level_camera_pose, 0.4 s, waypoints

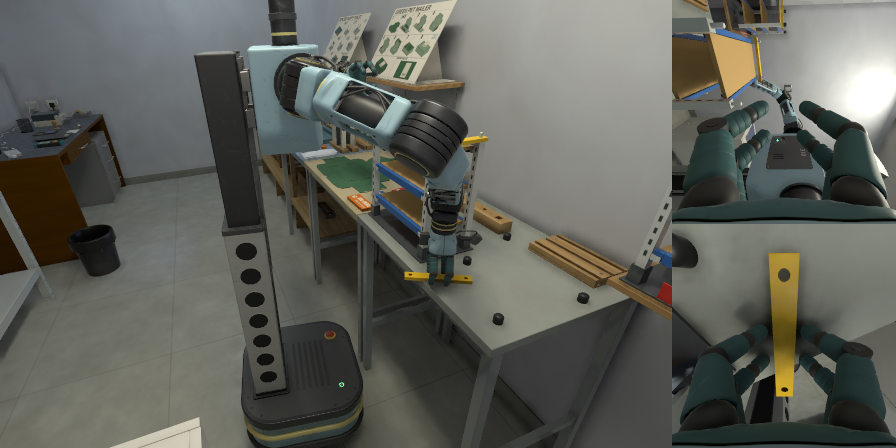R 246 555 747, 1 100 0, -15 0 -99, 34, tips 18 -25 131, 19 25 131, -19 25 131, -19 -25 131. L 103 129 1252, 35 1 -94, -2 -100 -2, 31, tips 19 23 131, 19 -23 131, -19 -23 131, -19 23 130. Base. Camera 1350, -2 47 88, 100 3 0
R562639437501600500485500401034t500500500i500500500m500500500r500500500 L526532563535501406498400498031t500500500i500500500m500500500r500500500 B500500500

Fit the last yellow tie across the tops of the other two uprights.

R562640437501600500485500401017t500506498i500492498m500492498r500508498 L526532563535501406498400498030i500499500r500501500
